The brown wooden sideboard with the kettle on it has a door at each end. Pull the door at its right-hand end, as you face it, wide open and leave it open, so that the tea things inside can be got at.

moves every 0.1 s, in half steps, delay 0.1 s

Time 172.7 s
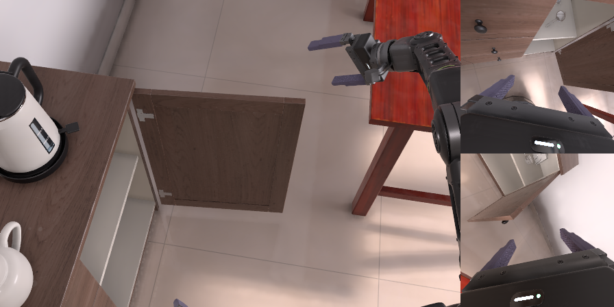C560 R559754458433563540443422526110e594671357 L468778305486590541556473579110e493648230

hold
hold
hold
hold
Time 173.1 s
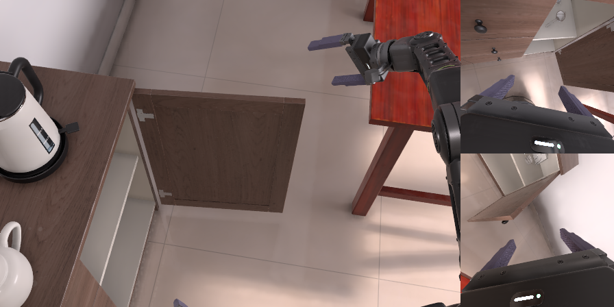C560 R559754458433563540443422526110e594671357 L468778305486590541556473579110e493648230

done
